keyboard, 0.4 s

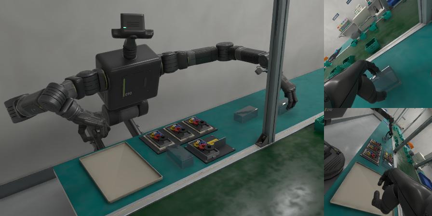R -264 539 900, 0 100 0, 92 0 38, 7, tips 18 31 107, 18 63 108, 6 43 74, -10 40 66, -21 39 60. L 527 631 1285, 0 100 1, -62 0 78, 49, tips 15 -13 125, 24 -76 125, 6 -77 125, -10 -40 66, -21 -39 60. Base. Camera 661, -3 43 90, 100 7 0

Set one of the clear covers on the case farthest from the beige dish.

R> x1 L> r3 w1 x18 thumb 3 -27 -9 index -1 15 -3 middle -1 15 -4 ring 0 0 -4 little 1 -1 -5
